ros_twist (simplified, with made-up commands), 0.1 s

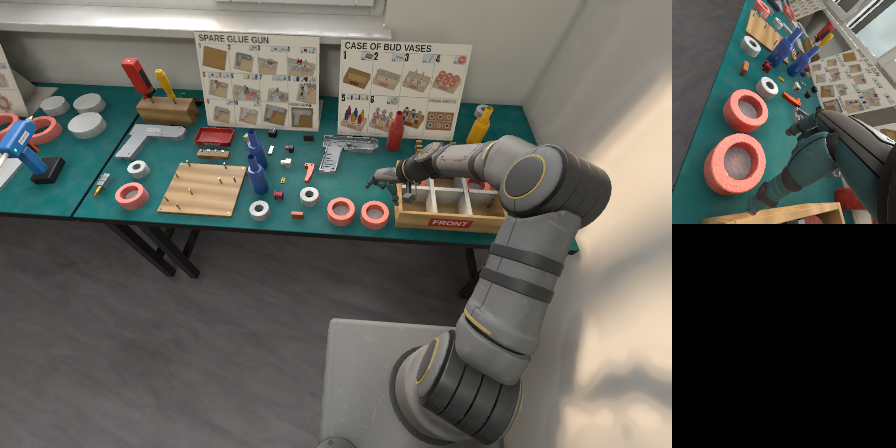R 545 76 101, 1 0 -100, 55 84 0, 60, tips 12 -10 103, 13 88 104, 5 37 62. Base. Head 4 57. Camera 9 164 771, 54 4 -84, 7 -100 0

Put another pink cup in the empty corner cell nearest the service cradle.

twist: {linear: {x: -0.001, y: 0.003, z: -0.025}, angular: {x: 0.00, y: 0.00, z: 0.00}}
gripper: {position: 0.060}
thumb: {thumb_x: 0.000, thumb_y: 0.000, thumb_z: 0.000}
index: {index_x: 0.000, index_y: 0.000, index_z: 0.000}
middle: {middle_x: 0.000, middle_y: 0.000, middle_z: 0.000}
cmd_vel: {linear: {x: 0.000, y: 0.000}, angular: {z: 0.00}}
head: {pan: 0.00, tilt: 0.00}
